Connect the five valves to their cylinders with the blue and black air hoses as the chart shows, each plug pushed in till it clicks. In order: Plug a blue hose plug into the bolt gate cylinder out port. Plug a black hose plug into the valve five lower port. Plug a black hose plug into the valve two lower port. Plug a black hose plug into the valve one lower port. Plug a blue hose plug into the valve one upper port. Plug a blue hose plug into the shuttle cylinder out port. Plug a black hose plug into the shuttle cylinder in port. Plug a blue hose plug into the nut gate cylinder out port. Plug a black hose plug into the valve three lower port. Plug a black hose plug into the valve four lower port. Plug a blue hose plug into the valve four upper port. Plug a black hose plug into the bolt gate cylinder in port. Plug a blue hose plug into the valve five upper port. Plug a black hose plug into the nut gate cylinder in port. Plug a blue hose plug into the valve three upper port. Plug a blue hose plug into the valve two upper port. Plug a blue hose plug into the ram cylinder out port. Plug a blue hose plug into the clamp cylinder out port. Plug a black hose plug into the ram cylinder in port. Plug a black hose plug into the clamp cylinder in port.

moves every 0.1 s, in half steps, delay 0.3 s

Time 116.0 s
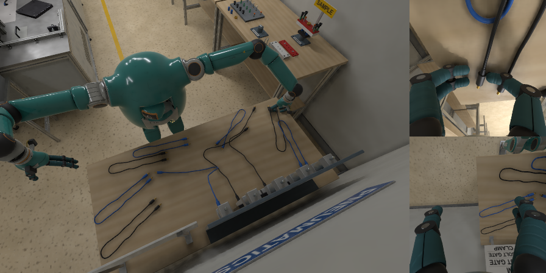C562 R363678302500600501592500540126t500425646i512574647m488574647e316650351 L629741424497599515402499481026t500522630i512479631m488479631e574649451

hold
Lt500495500i500505500m500505500
Lt500497500i500505500m500505500
Lt500497500i500505500m500505500
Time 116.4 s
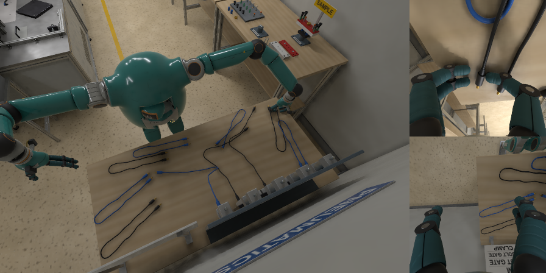C562 R363678302500600501592500540126t500425646i512574647m488574647e316650351 L629741424497599515402499481021t500520630i512481631m488481631e574649451

Lt500497500i500505500m500505500
Lt500501499i500505500m500500499
Li500505500m500499500
Li500505500
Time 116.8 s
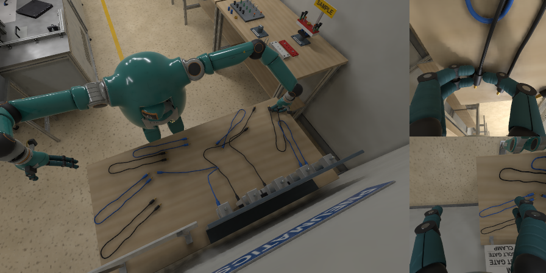C562 R363678302500600501592500540126t500425646i512574647m488574647e316650351 L629741424497599515402499481012t500516630i512487631m488486631e574649451

Lt500496499i500501499m500502499
Lt500492497i500502498m500505498
Lt500490495i500504496m500507496
Li500506496m500507497
